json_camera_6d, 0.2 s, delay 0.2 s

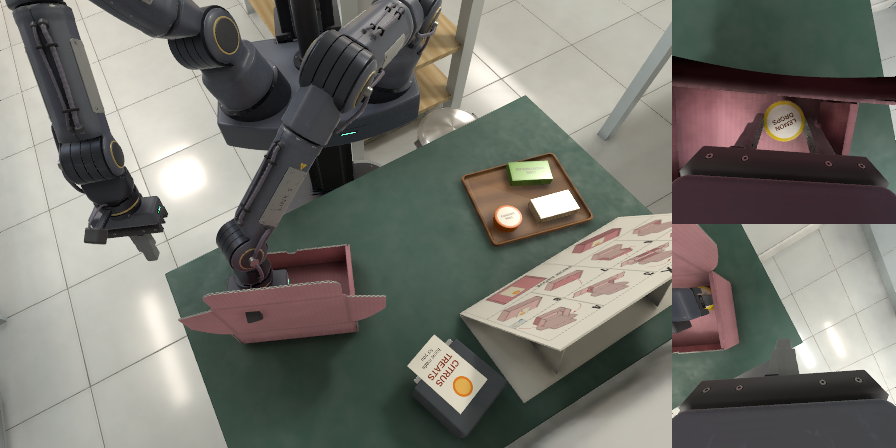R -347 55 831, 10 69 72, -99 11 3, 0. L -133 187 892, 10 69 72, -99 11 3, 57. Base. Camera 886, -8 -48 -87
{"right": {"position": [-0.347, 0.055, 0.831], "rotation": [0.059, 0.719, -0.692, -0.993, 0.111, 0.031], "gripper": 0.000}, "left": {"position": [-0.133, 0.187, 0.892], "rotation": [0.062, 0.720, -0.692, -0.993, 0.113, 0.030], "gripper": 0.057}, "base": [0.000, 0.000, 0.000]}

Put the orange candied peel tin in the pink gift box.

{"right": {"position": [-0.347, 0.055, 0.831], "rotation": [0.060, 0.719, -0.692, -0.993, 0.111, 0.030], "gripper": 0.000}, "left": {"position": [-0.133, 0.186, 0.889], "rotation": [0.061, 0.719, -0.692, -0.993, 0.113, 0.029], "gripper": 0.072}, "base": [0.000, 0.000, 0.000]}
